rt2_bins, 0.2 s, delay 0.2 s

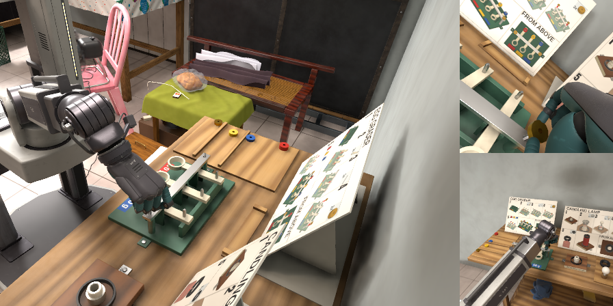R 634 -124 92, 0 0 -100, 99 12 0, 5, tips 18 29 104, 18 65 105, 7 33 70, -8 29 65, -17 31 57. Base. Camera 1022 -488 658, -39 69 -61, 83 55 9

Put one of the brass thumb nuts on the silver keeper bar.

0 128 128 124 128 128 128 255 128 128 128 128 128 128 128 128 128 128 128 128 128 128 128 128 128 128
